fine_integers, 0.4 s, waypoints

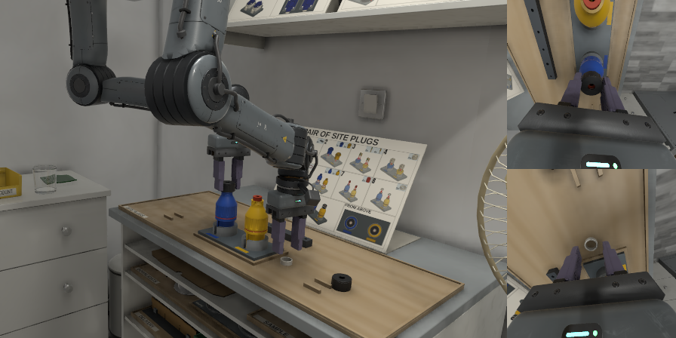R 281 -203 52, 0 0 -100, -99 16 0, 41. L 269 -3 148, 0 0 -100, -98 18 0, 37. Base. Camera -390 -792 398, 67 71 -20, 73 -68 6
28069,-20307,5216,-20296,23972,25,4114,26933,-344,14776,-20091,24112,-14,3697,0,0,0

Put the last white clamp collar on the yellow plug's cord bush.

28167,-20313,2417,-20308,23980,21,114,26930,-289,14605,-20098,24108,-59,5197,-2,2,0
